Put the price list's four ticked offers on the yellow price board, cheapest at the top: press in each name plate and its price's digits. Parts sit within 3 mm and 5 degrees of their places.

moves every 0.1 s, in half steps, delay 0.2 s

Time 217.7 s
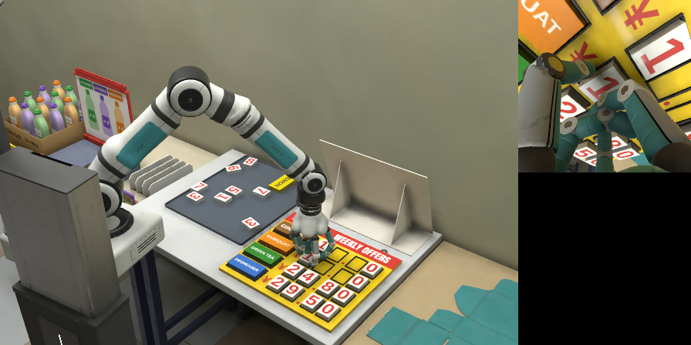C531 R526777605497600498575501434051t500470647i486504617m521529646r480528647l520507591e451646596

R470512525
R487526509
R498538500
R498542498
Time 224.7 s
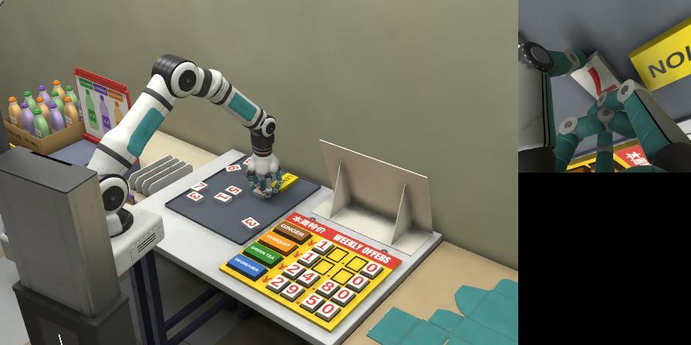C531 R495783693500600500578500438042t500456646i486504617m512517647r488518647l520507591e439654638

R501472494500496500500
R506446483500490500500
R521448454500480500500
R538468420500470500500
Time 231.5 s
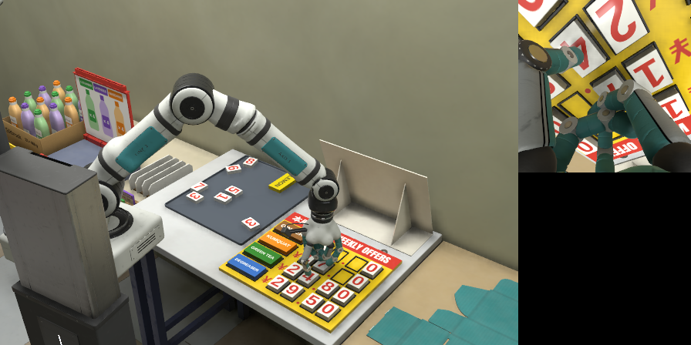C531 R532775593496600496566506574060t500452647i486504617m511531648r485529649l520507591e455649592

R498496500m506488498r499489497
R496496502m504491498
R484494522500506500500
R469494548500514498500r500498499
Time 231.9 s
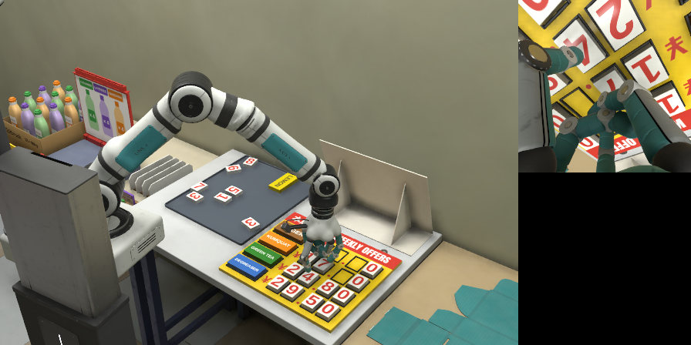C531 R532774593495600495566506574056t500451647i486504617m515525648r484525648l520507591e454648592

R455494571500524498500
R447496584500530498500
R442498595500538498500
R436498601502544498500
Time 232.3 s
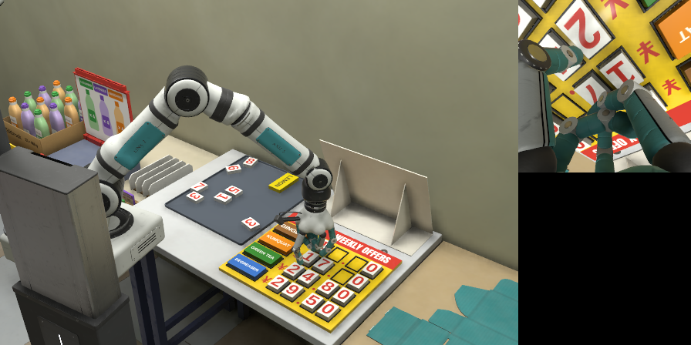C531 R524774607496600496577506563053t500451647i486504617m516522647r484522647l520507591e450644598

R434496603502546496500
R434496601500550498500
R434498603502552498500
R434498603502554498500
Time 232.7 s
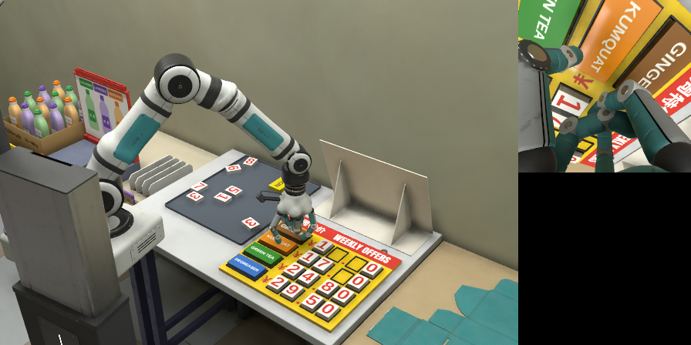C531 R512773626497600497592504538053t500451647i486504617m516522647r484522646l520507591e443640607

R434498601502554498500
R436498601502554498500
R436498601502554498500
R434498603502554498500
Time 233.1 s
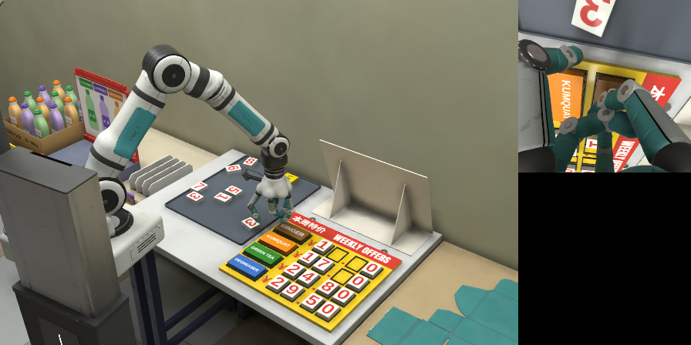C531 R499773649498600498600502499053t500451647i486504617m516522647r484522646l520507591e436638616

R436498603502552498500
R436498601502548500500
R440498597504544500500
R443498590504538500500
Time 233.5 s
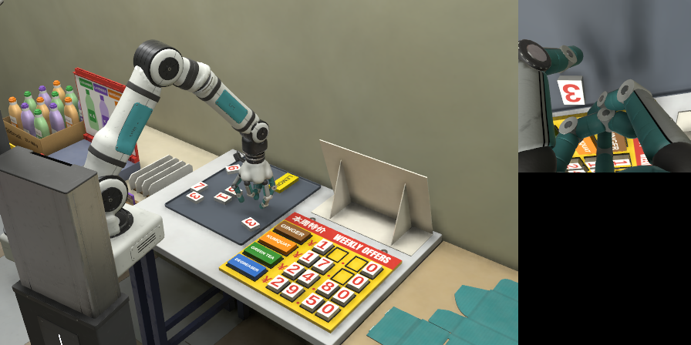C531 R485773672499600498592500462053t500451647i486504617m516522647r484522646l520507591e430639626

R450500578502530500500
R459504565502524500500
R471514545502516500500
R483522528502510500500
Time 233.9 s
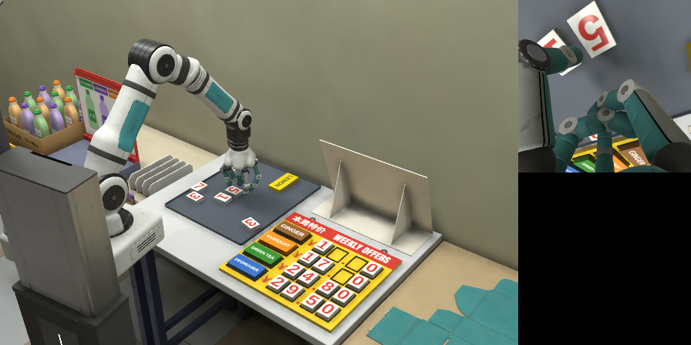C531 R474773690500600499579500439053t500451647i486504617m516522647r484522646l520507591e426642634

R493514511
R498504500
hold
hold
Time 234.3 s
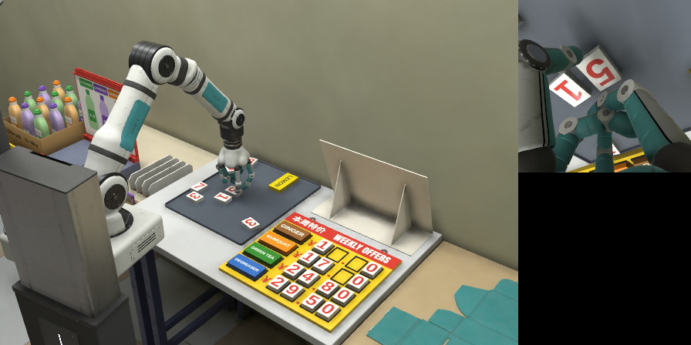C531 R470777696500600500575500434053t500451647i486504617m516522647r484522646l520507591e426644637

hold
hold
R502500498
R504500498
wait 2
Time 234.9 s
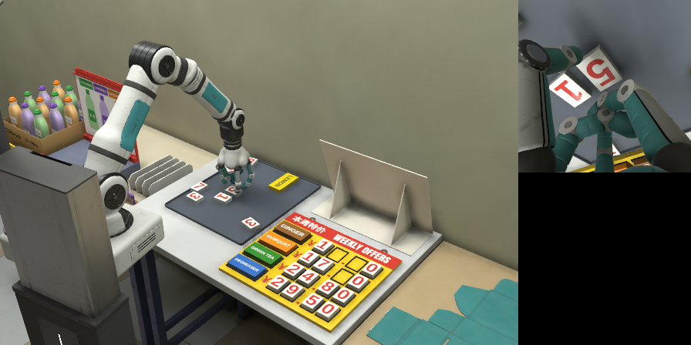C531 R471777696500600500575500434053t500451647i486504617m516522647r484522646l520507591e426644637

R500498496
hold
R500504498
R500514498
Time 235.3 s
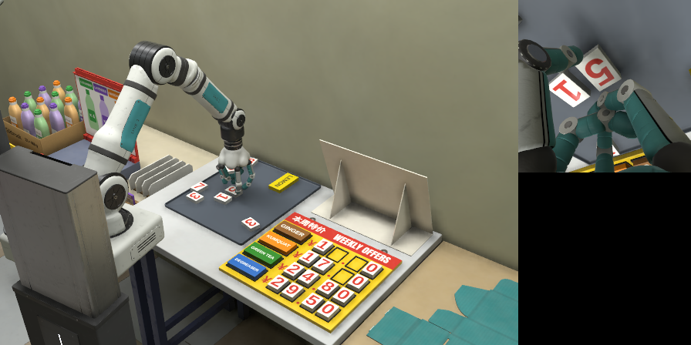C531 R471777696500600500575500434053t500451647i486504617m516522647r484522646l520507591e426644637

R500522498
R500524498
R500518498
hold
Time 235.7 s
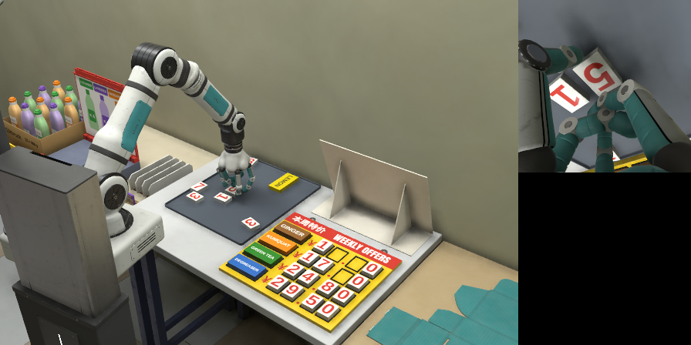C531 R471781696500600500575500434053t500451647i486504617m516522647r484522646l520507591e428646639

R500500498
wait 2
Rt500504500m496494500r504495500
hold
Rt500504500
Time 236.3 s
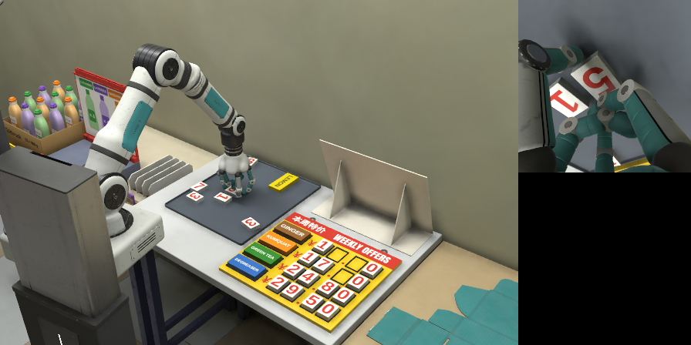C531 R471783696500600500575500434051t500451647i486504617m515521647r485521647l520507591e428646639

hold
Rt500504500m498497499r501498500
Rt500506499m498497498r502497500
Rt500508498m498496497r502496499
Rt500509497m497495496r502495498
Rt500510496m497494495r502494497
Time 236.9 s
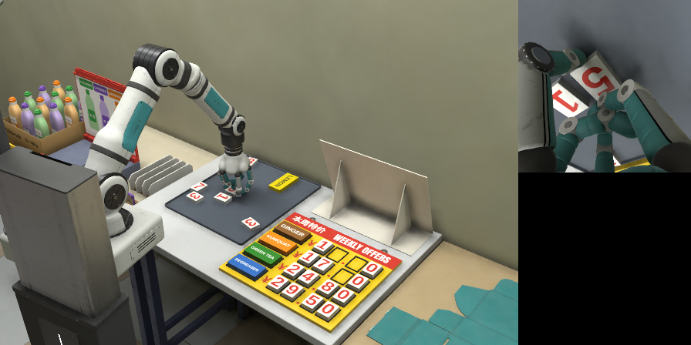C531 R471782696500600500575500434042t500455647i486504617m512517647r488517648l520507591e428646639

Rt500510496m497493496
hold
hold
R503470494500498500500
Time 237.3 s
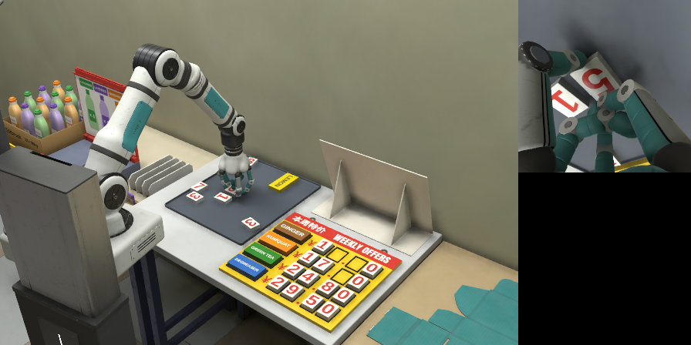C531 R471783696500600500575500434041t500456645i486504617m512517646r488517647l520507591e428647639

R510446485500494500500
R533448454500486500500
R555470426500476500500
R571486406498468500500
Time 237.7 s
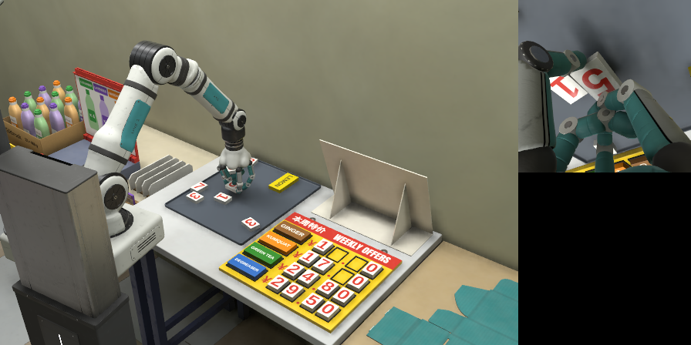C531 R476774689500600500580500440042t500456645i486504617m512517646r488517647l520507591e427642634

R576496399498462498500
R576500398498458498500
R576500398498456498500
R576498398498454498500
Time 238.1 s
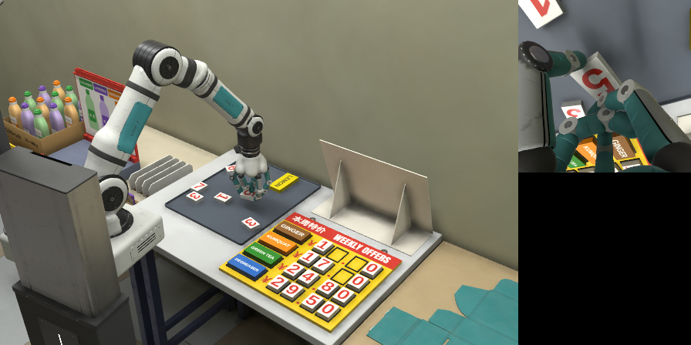C531 R491773668501600499594499465042t500456645i486504617m512517646r488517647l520507591e433640624

R576498398498452498500
R576500398498450498500
R574500398498448498500
R574498398498448496500
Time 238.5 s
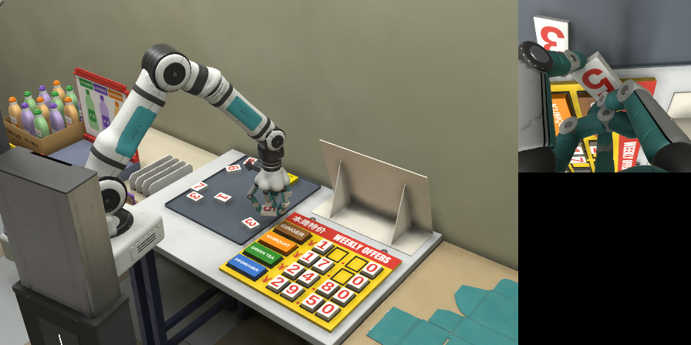C531 R505773649502600499600498496042t500456645i486504617m512517646r488517647l520507591e439640615

R574498398496448496500
R576500399496450498500
R576500399496452498500
R574498398496454498500
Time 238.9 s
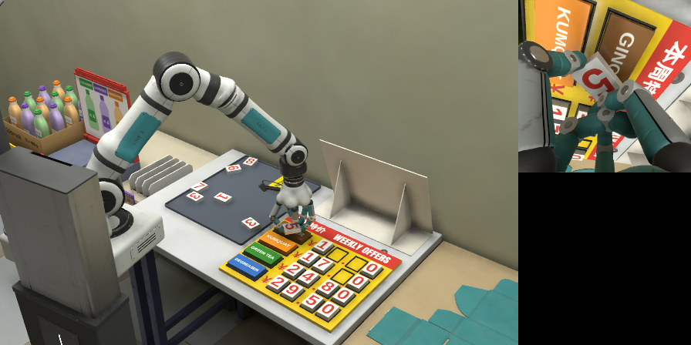C531 R524774624503600498593498537042t500456645i486504617m512517646r488517647l520507591e447643606

R572498398496456498500
R570498402498458498500
R567500409498464498500
R558500419498472498500
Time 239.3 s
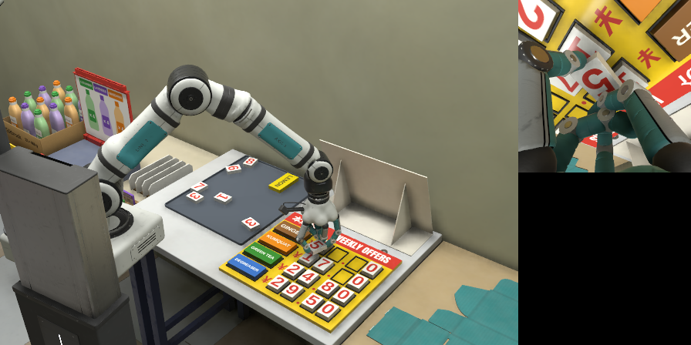C531 R538774605504600498579498562042t500456645i486504617m512517646r488517647l520507591e455649597

R549504432498478498500
R535510450498484498500
R523518465498488498500
R510512485
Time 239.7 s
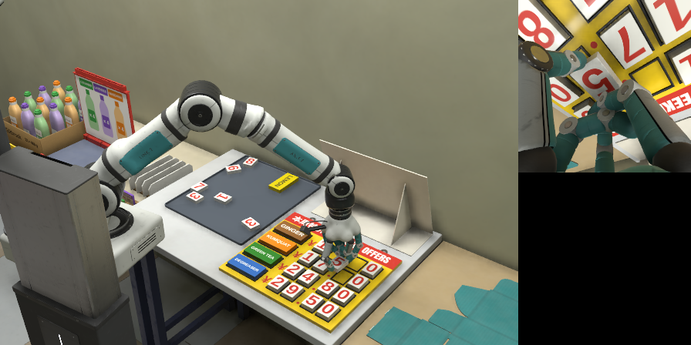C531 R549776590505600498566499575042t500456645i486504617m512517646r488517647l520507591e461656590

hold
hold
hold
R498498498
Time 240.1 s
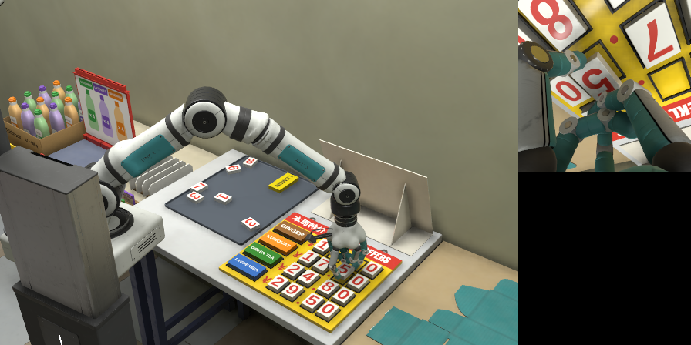C531 R550777589505600497564499576042t500456645i486504617m512517646r488517647l520507591e462657590

hold
R496498498
hold
R496496500
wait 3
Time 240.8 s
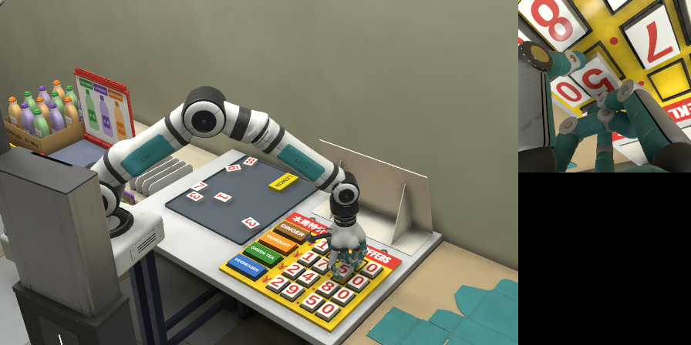C531 R550777588505600497565499576042t500456645i486504617m512517646r488517647l520507591e462657590

R496504500
R496512500
R496514498
R498510498
R498504498
